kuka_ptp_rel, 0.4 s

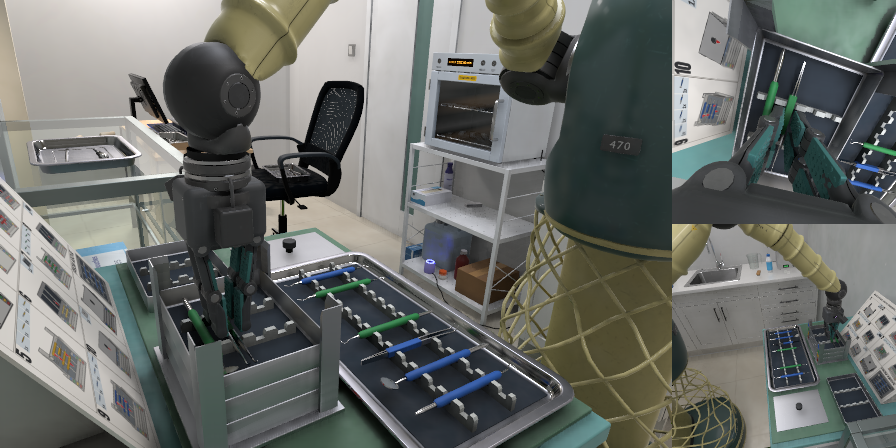R joints 129 -4 1 82 2 -45 104, 888 -171 106, 0 0 -100, -98 20 0, 12. Torso joints 660. Camera 1109 224 375, -66 -67 -35, -72 69 3

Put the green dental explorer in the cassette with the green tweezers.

PTP_REL {A1 5.73, A2 2.08, A3 4.41, A4 8.92, A5 -6.04, A6 2.92, A7 -11.09}
